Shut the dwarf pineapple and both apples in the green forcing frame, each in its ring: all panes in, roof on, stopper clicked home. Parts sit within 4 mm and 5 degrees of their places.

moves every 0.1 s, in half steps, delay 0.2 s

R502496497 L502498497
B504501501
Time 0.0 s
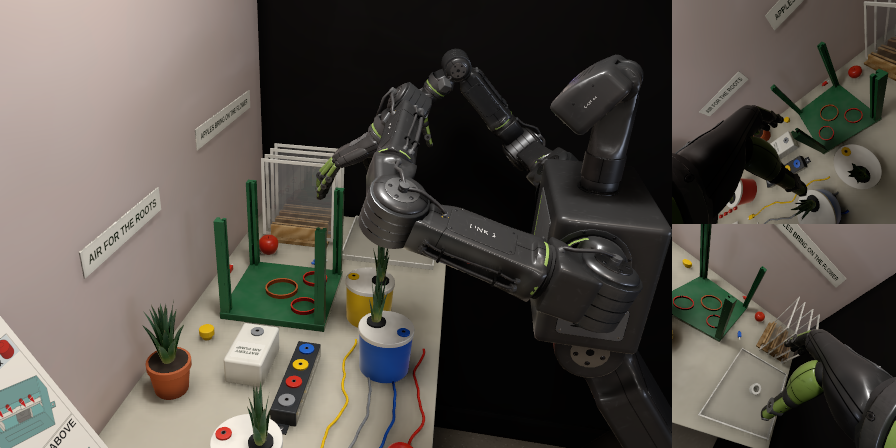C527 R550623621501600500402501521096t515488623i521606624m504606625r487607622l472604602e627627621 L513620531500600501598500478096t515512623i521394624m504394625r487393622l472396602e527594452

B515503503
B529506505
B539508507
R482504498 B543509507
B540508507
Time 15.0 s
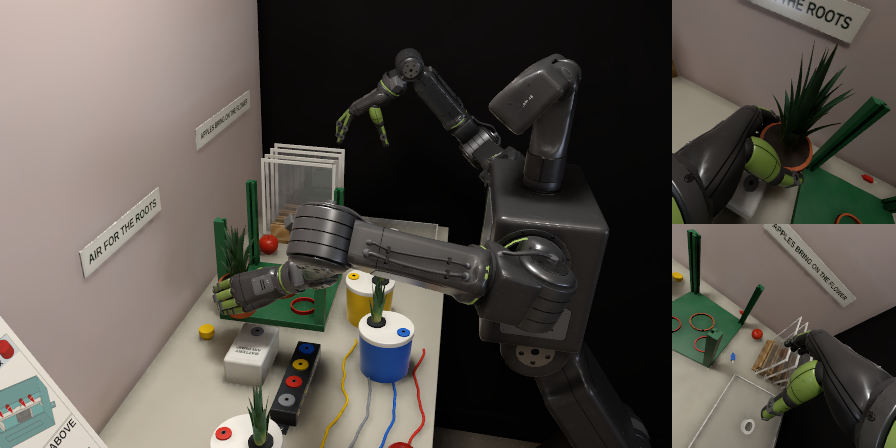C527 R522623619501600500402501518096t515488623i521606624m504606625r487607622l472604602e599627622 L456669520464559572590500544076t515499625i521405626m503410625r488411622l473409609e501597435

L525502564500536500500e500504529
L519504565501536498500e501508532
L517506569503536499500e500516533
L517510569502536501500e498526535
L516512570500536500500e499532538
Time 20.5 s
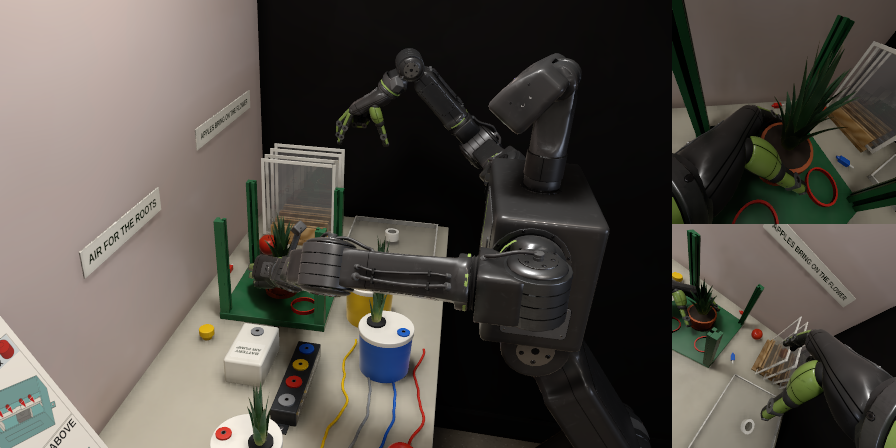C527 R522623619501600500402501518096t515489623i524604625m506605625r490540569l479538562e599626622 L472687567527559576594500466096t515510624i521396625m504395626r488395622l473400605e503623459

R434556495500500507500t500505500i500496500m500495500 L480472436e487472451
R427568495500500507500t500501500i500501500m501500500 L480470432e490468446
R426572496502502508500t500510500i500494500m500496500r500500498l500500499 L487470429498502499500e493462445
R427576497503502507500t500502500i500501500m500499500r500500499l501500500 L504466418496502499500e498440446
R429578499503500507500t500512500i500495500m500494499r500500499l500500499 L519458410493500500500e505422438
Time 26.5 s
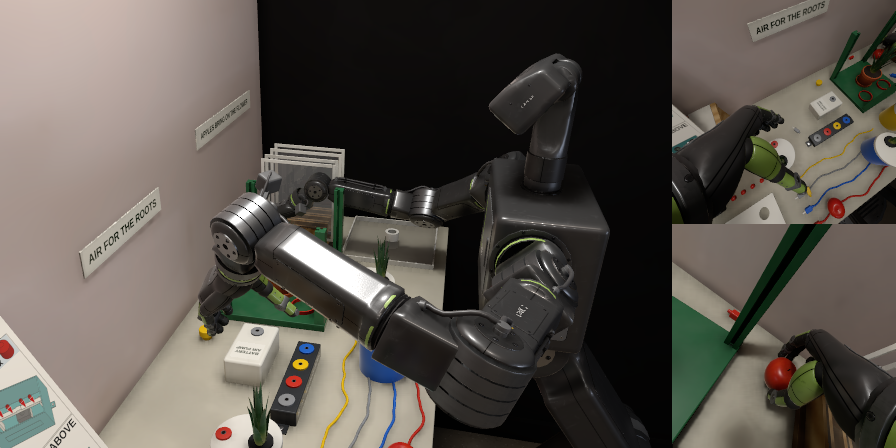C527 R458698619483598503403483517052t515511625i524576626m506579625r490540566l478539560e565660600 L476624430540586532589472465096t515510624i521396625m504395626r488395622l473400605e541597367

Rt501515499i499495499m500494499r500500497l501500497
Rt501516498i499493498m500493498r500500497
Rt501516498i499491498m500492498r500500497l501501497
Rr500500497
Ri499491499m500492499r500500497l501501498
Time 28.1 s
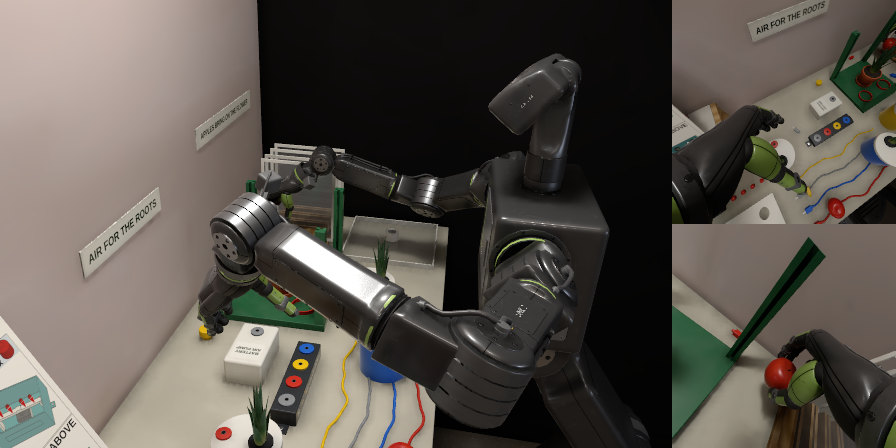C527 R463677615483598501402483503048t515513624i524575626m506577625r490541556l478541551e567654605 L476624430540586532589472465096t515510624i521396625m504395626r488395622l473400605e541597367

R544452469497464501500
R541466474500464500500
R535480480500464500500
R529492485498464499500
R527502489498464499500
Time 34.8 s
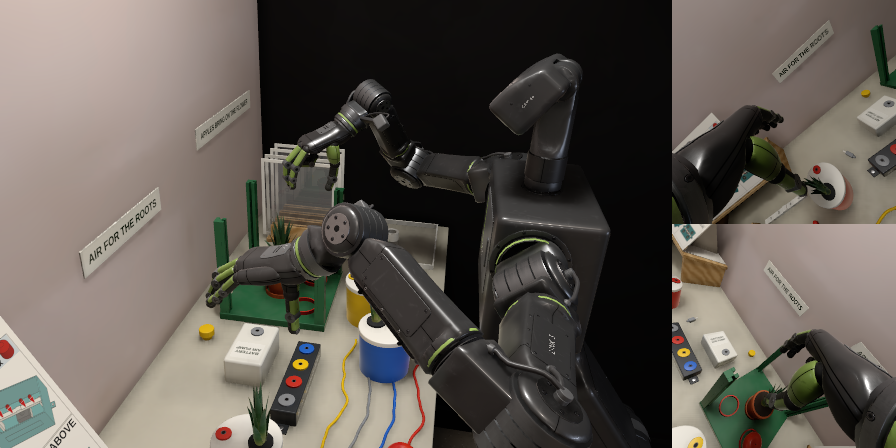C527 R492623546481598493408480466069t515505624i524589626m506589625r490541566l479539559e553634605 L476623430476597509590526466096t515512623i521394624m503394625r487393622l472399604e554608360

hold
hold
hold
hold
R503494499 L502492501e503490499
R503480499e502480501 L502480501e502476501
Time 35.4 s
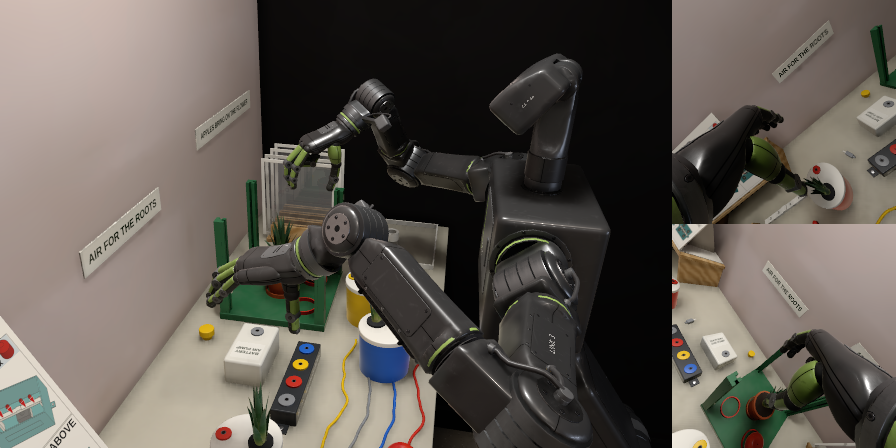C527 R493622544481598493408479467069t515505624i524589626m506589625r490541566l479539559e551633604 L477623430476597510590526466096t515512623i521394624m503394625r487393622l472399604e554609360

R502464501e503464502 L503462502e500462500
R503454502e502456501 L503454502e500454500
R503456502e502458501 L502454501e500456500
R503462502e502464501 L503464499e500464500
R502478501e502480501 L504478501e500478500
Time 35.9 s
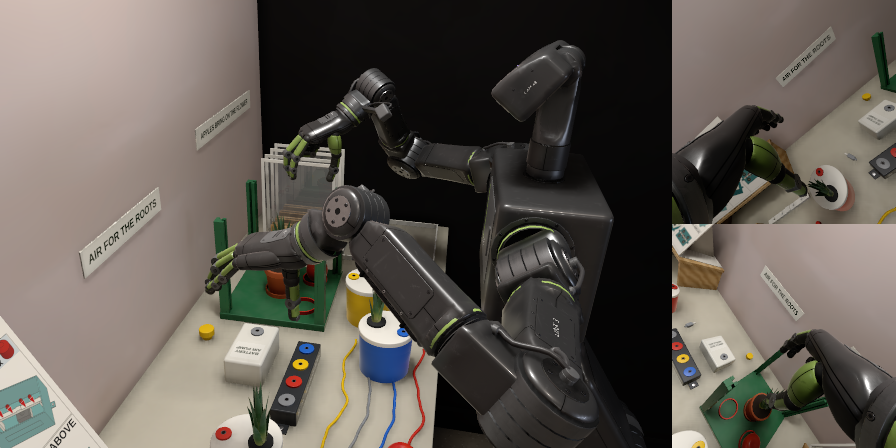C527 R492616544481598493408479467069t515505624i524589626m506589625r490541566l479539559e551626604 L477616430476597510590526466096t515512623i521394624m503394625r487393622l472399604e554601360

hold
hold
hold
L502496501
hold
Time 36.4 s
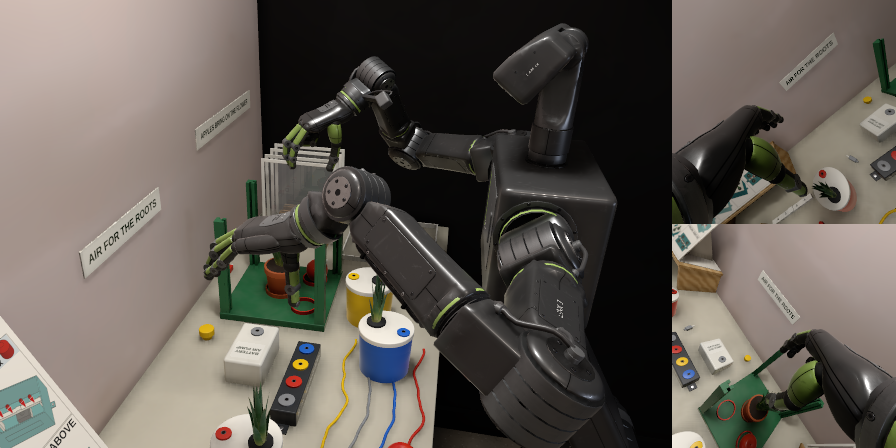C527 R492611544481598493408479467069t515505624i524589626m506589625r490541566l479539559e551621604 L477611430476597510591526466096t515512623i521394624m503394625r487393622l472399604e554596360

B498498496
B493493486
B486487471
B478481457
B472475445
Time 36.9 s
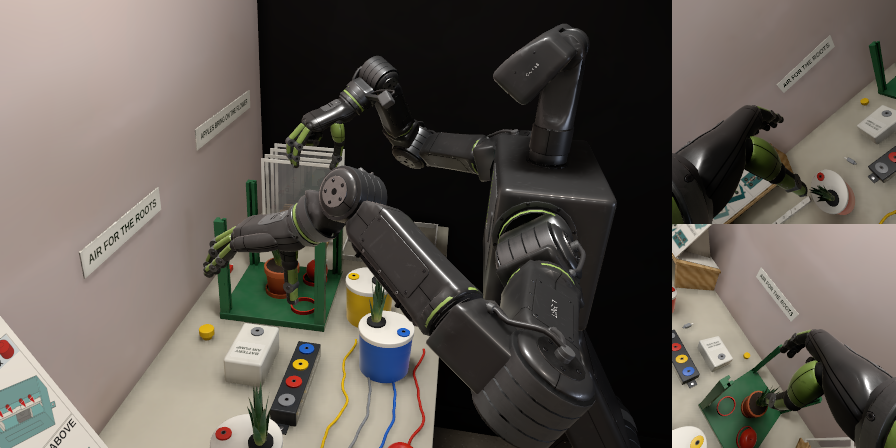C527 R495611548481598494407480469069t515505624i524589626m506589625r490541566l479539559e554621606 L476612434477597511590526464096t515512623i521394624m503394625r487393622l472399604e554596361

B467471437
B464469431
B463469428
L499500494500500500500 B463469428
B465470432
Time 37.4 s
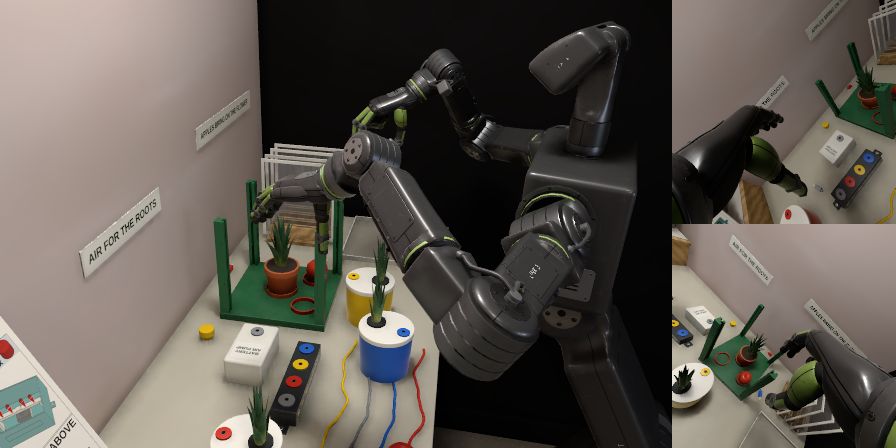C527 R533611581479598498403479492069t515505624i524589626m506589625r490541566l479539559e599621622 L489611474479597515579526444096t515512623i521394624m503394625r487393622l472399604e547596383

B468473438
R501498498 B473477447
B479482458
B486487472
B493494487
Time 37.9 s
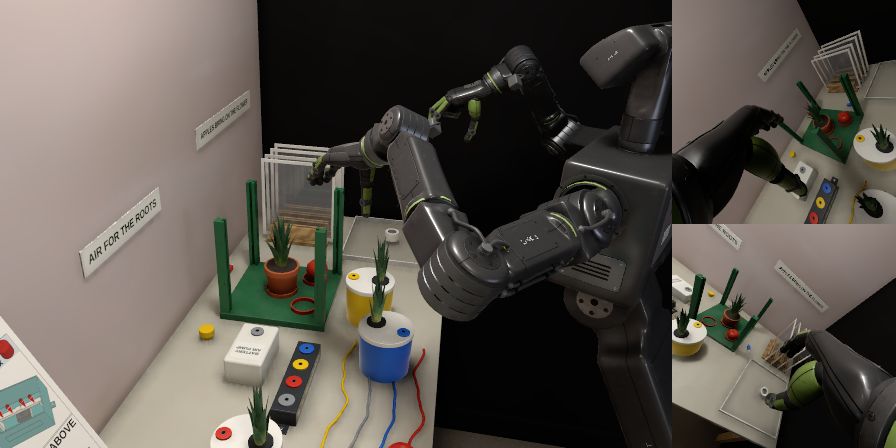C527 R578611603479598503403479514069t515505624i524589626m506589625r490541566l479539559e653621628 L510610510483597519563526427096t515512623i521394624m503394625r487393622l472399604e544596409

hold
hold
hold
hold
hold
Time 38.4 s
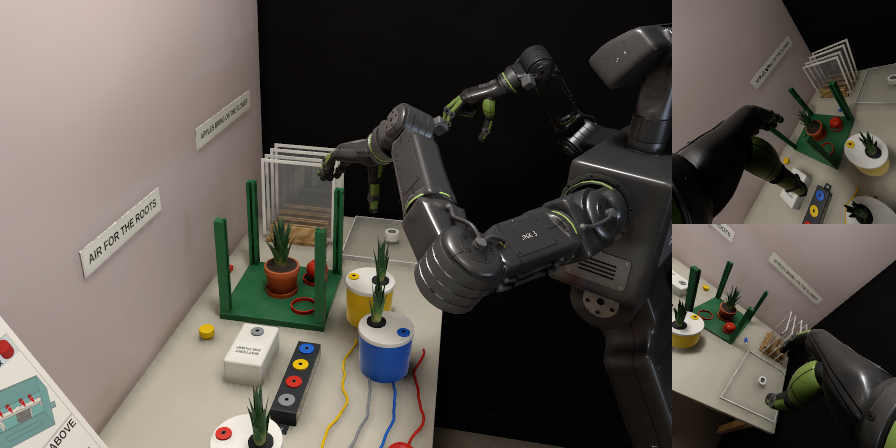C527 R583611605480598504404480518069t515505624i524589626m506589625r490541566l479539559e664621627 L512611515484597520561526425096t515512623i521394624m503394625r488393622l472399604e544596415

hold
hold
hold
hold
hold
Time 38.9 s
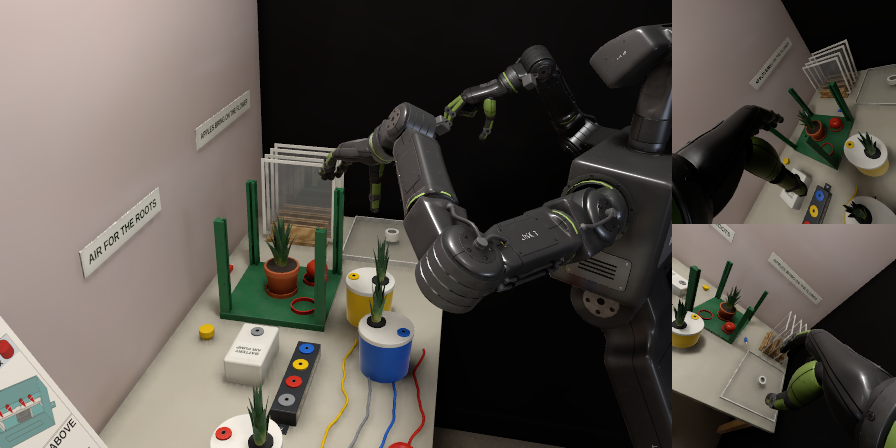C527 R584611605480598504404479518069t515505624i524589626m506589625r490541566l479539559e665621628 L513611515484597520561526425096t515512623i521394624m503394625r488393622l472399604e544596415

Li501500500m501499500r500513501l499500500
Li502500500m502499500r500540494l502525505
Lr502562468l506554492
Li502500500m502500500r502552451l507559464
Lr502526453l504535452
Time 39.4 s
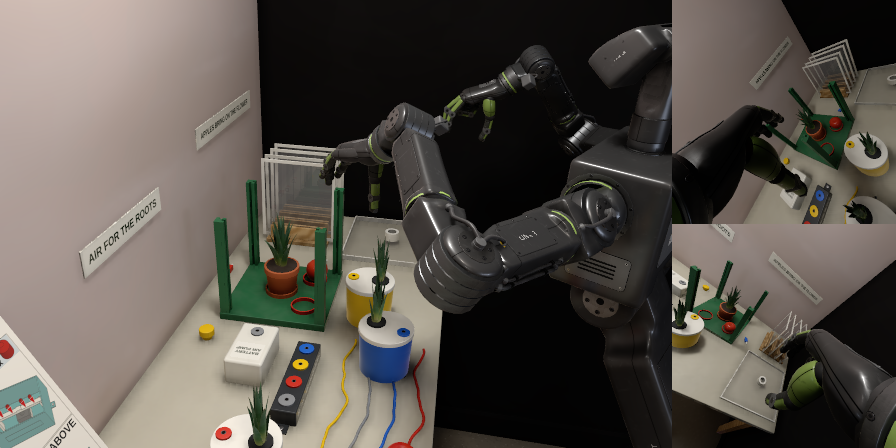C527 R584611605480598504404479518069t515505624i524589626m506589625r490541566l479539559e665621628 L513611515484597520561526425096t515512623i522394624m505393625r487421620l473413609e544596415

Lr501505474
Ll500500488
Lt500498501i500503501m500504501r500500497l500500496
L508506488498498499500t500488501i500509501m500513500r500500498
L510520473497496498500i500511501m500513500
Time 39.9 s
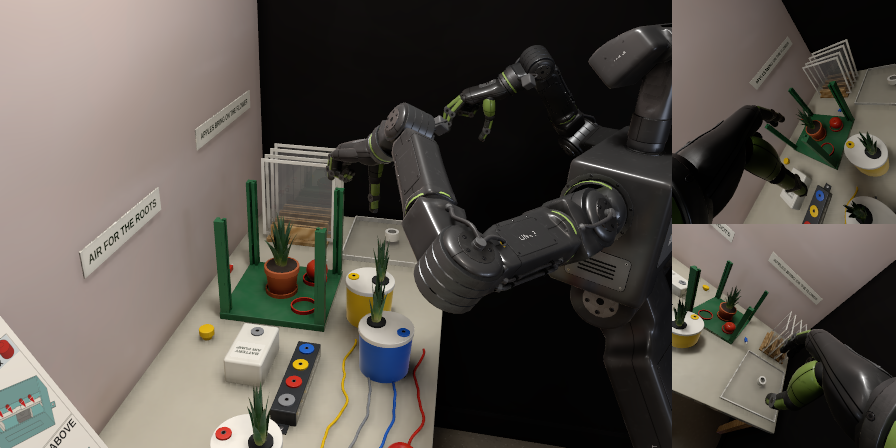C527 R584611605480598504404479518069t515505624i524589626m506589625r490541566l479539559e665621628 L513611515484597520561526425096t515512623i524394624m506393625r490460568l478461562e544596415

L513536456493494496500t500486500i500513500m500512500
L514550439492492494500t500495500i500502500m500502500
L516560429490490493500t499497500i500501500m500501500
L516564425488490492500t500493500i500503500m500503500
L516566425489490491500t500483500i499510500m500508500r500499498l501499498
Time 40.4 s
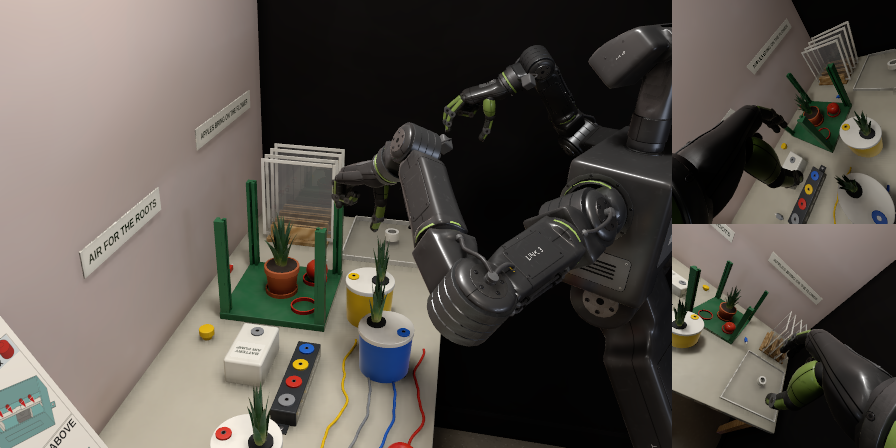C527 R584611605480598504404479518069t515505624i524589626m506589625r490541566l479539559e665621628 L515621503486598515566520427075t516497624i524407625m506408625r490460566l478461560e549605410

L515568426491490492500t500498500i500501500m500501500r500499500l501500500e560578475
L516568425491490492500t500504500i501500500m500501500r500500501e566578479
L516566425490490493500i500498500m500498500e573568481
L519566424490490493500e579558483
L519564424490490493500t500502500e584552486
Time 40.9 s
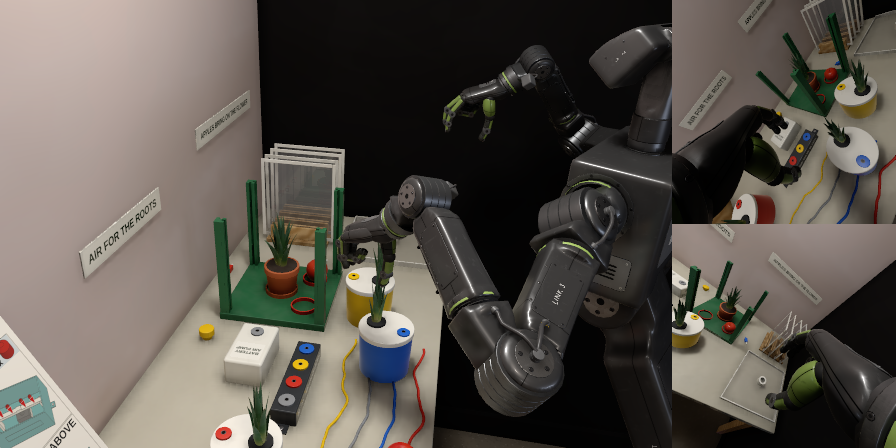C527 R584611605480598504404479518069t515505624i524589626m506589625r490541566l479539559e665621628 L519640482493600505574508433066t515492624i524411625m506411625r490460566l479461560e565626402

L519564424489490495500e589538485
L521566425488492497500e595502476
L523568426488490499500e598470469
L524568427488488499500e593450468
L527568427488490499500e584438474
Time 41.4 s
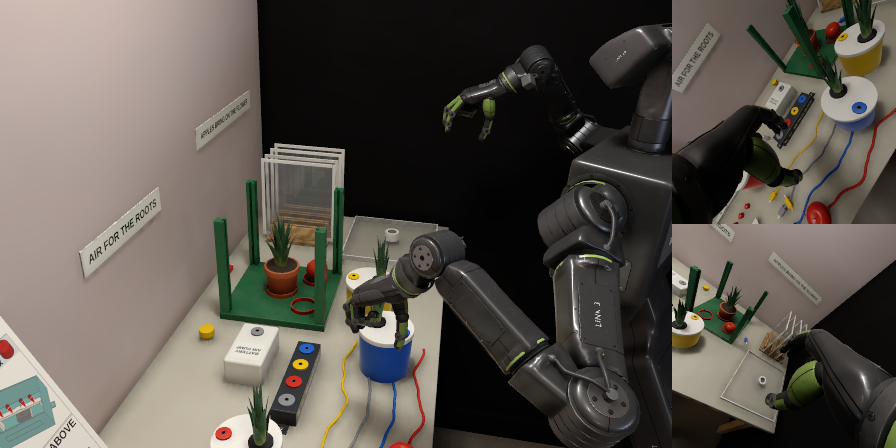C527 R584611605480598504404480518069t515505624i524589626m506589625r490541566l479539559e665621628 L524659461498600494580498440069t515495624i523411625m506411625r490460566l479461560e589637397

L529566428488490499500e573432481
L527564434488488499500e555434486
L524560442488488499500e535440490
L520550456491492499500e519454493
L513538470494496501500e505466496
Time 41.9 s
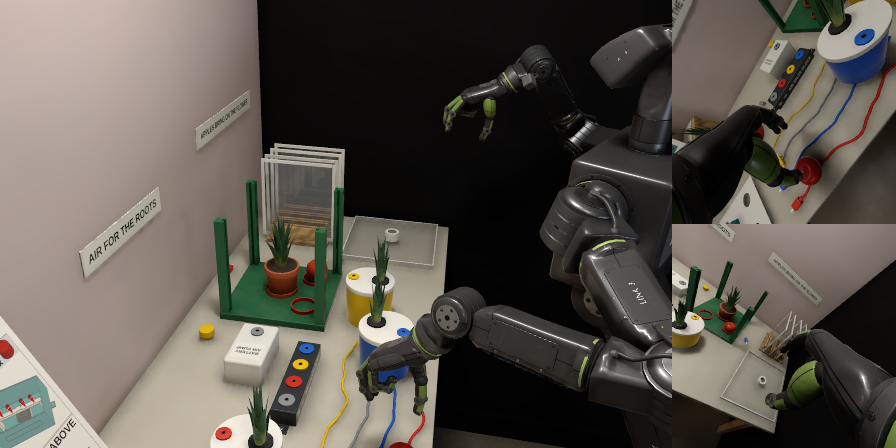C527 R584610605480598504404479518069t515505624i524589626m506589625r490541566l479539559e665621628 L531678441500599483586491449069t515495624i523411626m506411625r490460566l479461560e610621390

L507522486497498501500e499480497
hold
hold
hold
hold
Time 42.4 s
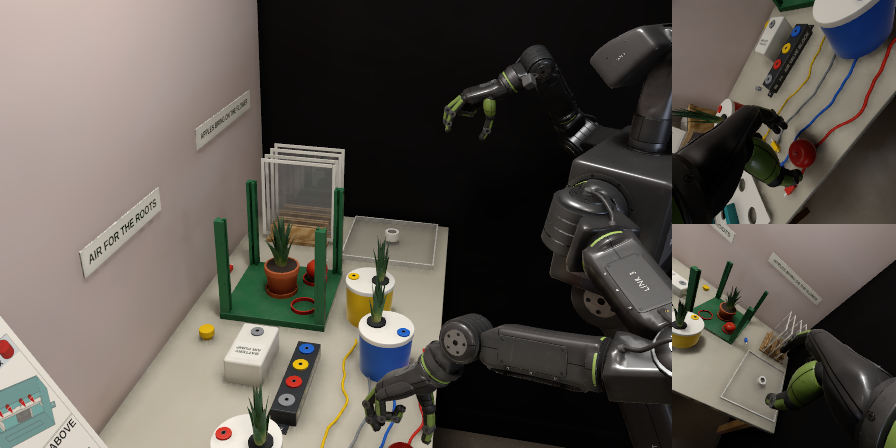C527 R584610605480598504404479518069t515505624i524589626m506589625r490541566l479539559e665621628 L533685435500598480587490452069t515495624i523411626m506411625r490460566l479461560e612613389

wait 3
L501498503
hold
hold
L500518493e488492499
L499538487e483486496
L499546490e481492497
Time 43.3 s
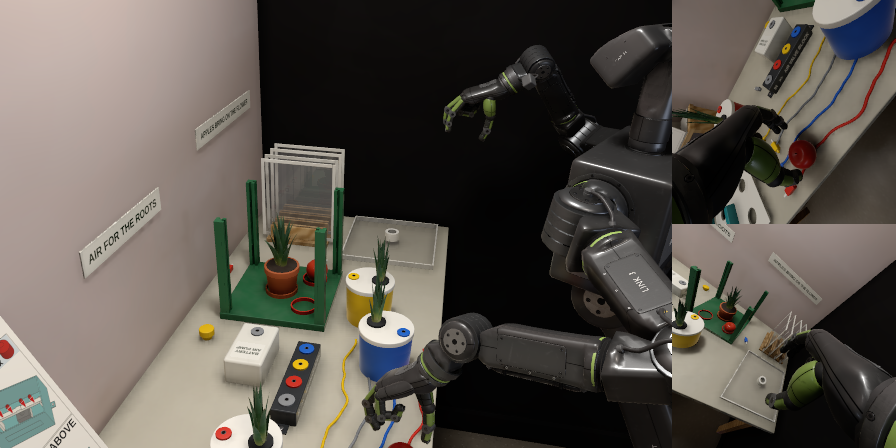C527 R584611605480598504404479518069t515505624i524589626m506589625r490541566l479539559e665621628 L533685435501598480587490452069t515495624i523411626m506411625r490460566l479461560e612613389

L501546496e478498497
L501538498e477500499
L503528499e483504501
L502514501
hold
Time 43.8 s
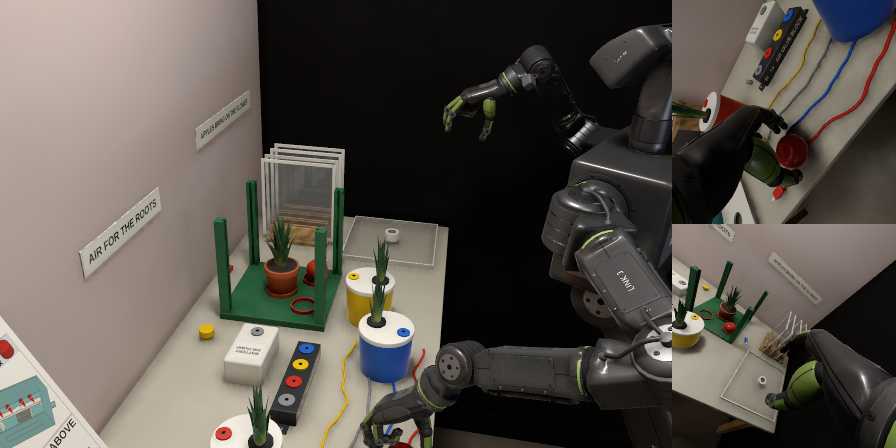C527 R584611605480598504404479518069t515505624i524589626m506589625r490541566l479539559e665621628 L532697433501598480587490452069t515495624i523411626m506411625r490460566l479461560e606612389

hold
Lt500495500i500504500m500505500
hold
Lt500495500i500504500m500505500
Lt500495500i500504500m500505500
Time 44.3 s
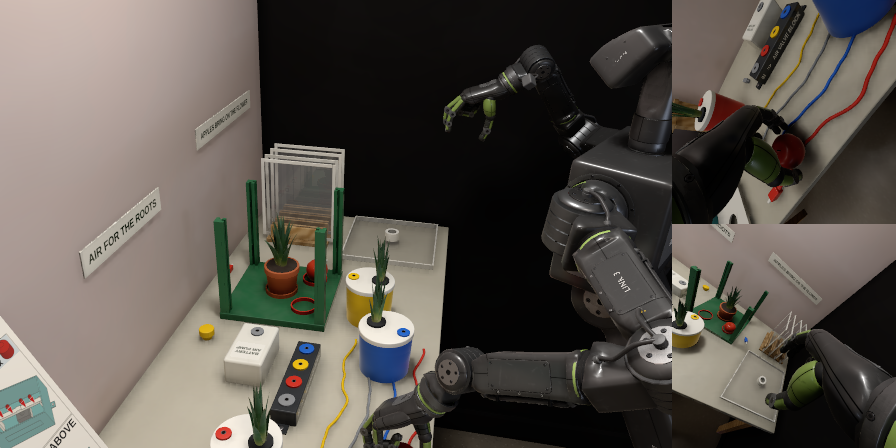C527 R584611605480598504404479518069t515505624i524589626m506589625r490541566l479539559e665621628 L532699433501598480587490452065t515493624i523413626m506413625r490460566l479461560e605612389

Li500505500m500505500
Lt500496500m500505500
Lt500496500i500505500m500505500
Lt500496500i500505500m500505500
Lt500501500i500505500m500499500
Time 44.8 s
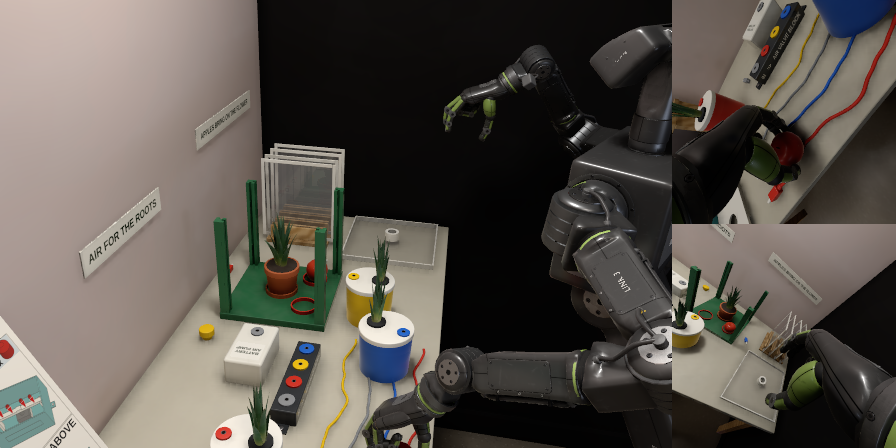C527 R584611605480598504404479518069t515505624i524589626m506589625r490541566l479539559e665621628 L532699433501598480587490452053t515488624i523420626m506420625r490460566l479461560e605612389

Lt500499500i501500500m500501500
Lt500492499i500502499m500503499r500500499l500499499
Lt501486498i500504499m500507498r500500497l500500497
Lt501484498i499507499m500507498l501500497
Lm500507498r500500497l501500497
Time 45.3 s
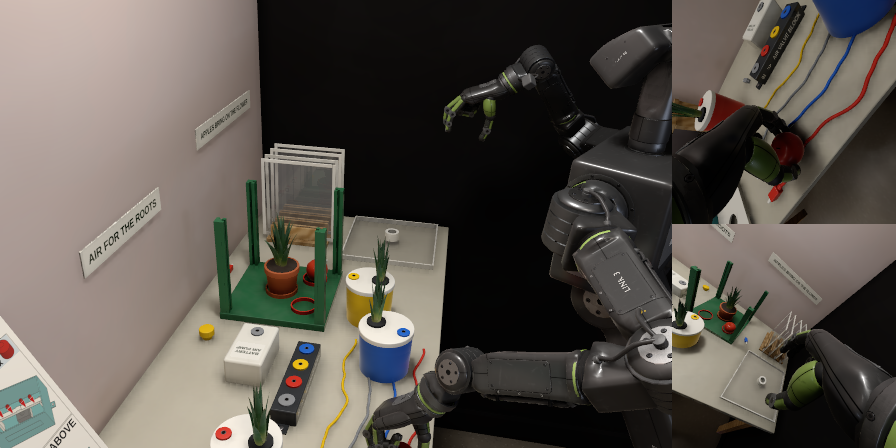C527 R584611605480598504404479518069t515505624i524589626m506589625r490541566l479539559e665621628 L532699433501598480587490452050t515487624i524422625m506422625r490460566l479461560e605612389

Lt500485498i499508499m500509498r500500497l501499497
hold
Lr500500497l500500498
L502494501t501485498r500500497l500500498
L501476498e494472498
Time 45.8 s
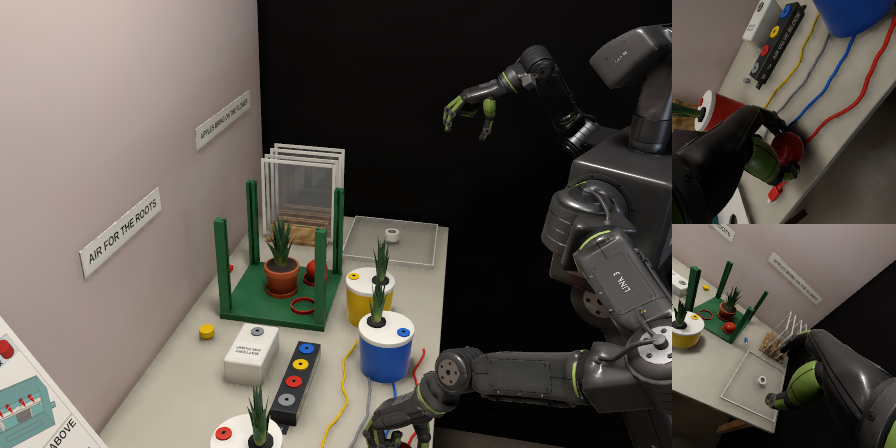C527 R584611605480598504404479518069t515505624i524589626m506589625r490541566l479539559e665621628 L532699433501598480587490452048t515486624i524423625m506422625r490460561l479460555e605612389

L500454500r500499497l500499498e488446497
L495438511500498500500e479430498
L486430524500496500500e474448502
L472438549500490500500r500499499l500499499e457486503
L457450572500486500500e426520506
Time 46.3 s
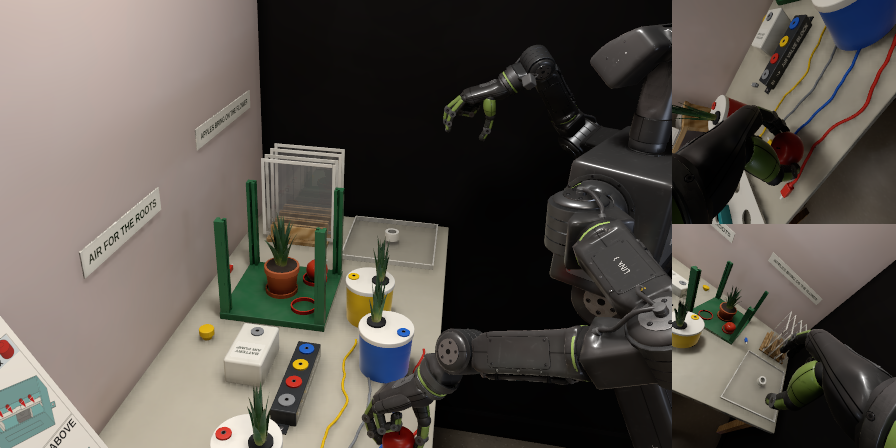C527 R584610605480598504404479518069t515505624i524589626m506589625r490541566l479539559e664621628 L531688434501598480588490453048t515486624i524423625m506423625r490459557l479460552e603603388

L446462584498484499500e395534514
L441470588497482501500r499499499l500499499e381534524
L441474588499482502500
L441476588499480502500
L441478588499476502500
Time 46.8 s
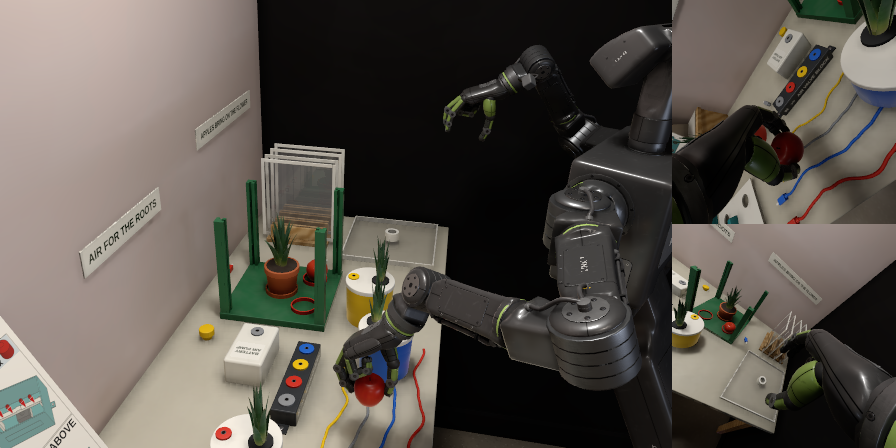C527 R584611605480598504404479518069t515505624i524589626m506589625r490541566l479539559e665621628 L518677455503598480593490466048t516486624i524423625m506423625r490458556l478458551e581606392

L441480588499476502500
L443480589500474500500
L443480589500472500500
L443478589499472502500
Re500502500 L446478589499470502500e425486609
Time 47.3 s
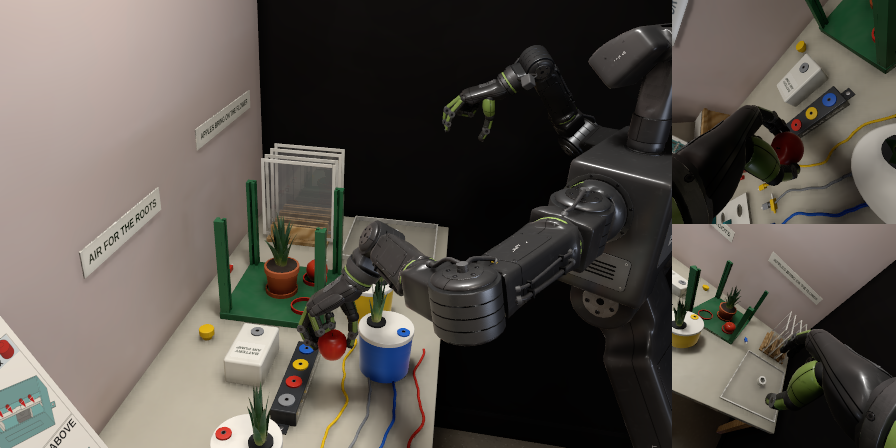C527 R584611605480598504404480518069t515505624i524589626m506589625r490541566l479539559e665621628 L502672480509598482599489488048t516486624i524423625m506423625r490458556l478458551e548606411

L448476590499470502500e435480616
L446474592499470502500e447484616
L448474593499468502500
L453476593499468502500
L458480597501470503500e480488628
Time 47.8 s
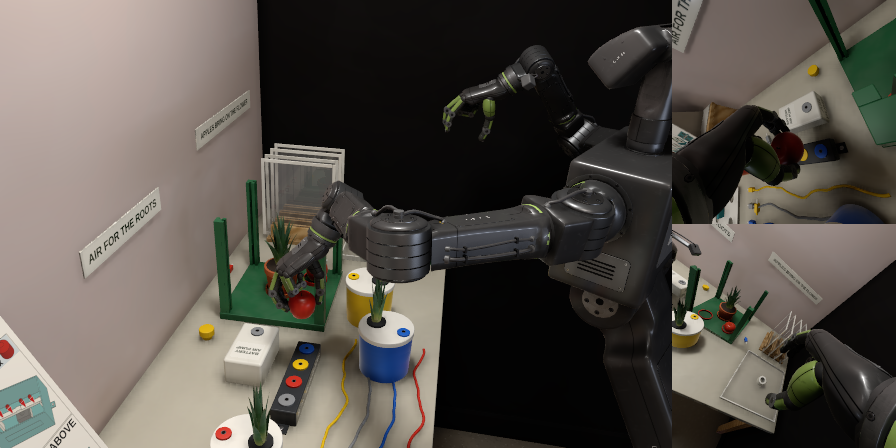C527 R584611605480598504404480518069t515505624i524589626m506589625r490541566l479539559e664621628 L486666505514598484598489517048t516486624i524423625m506423625r490458556l478458551e528603440

L461488599501472503500
L475502599501476503500
L492524595501480503500
L510544579501486503500
L523554559501492503500
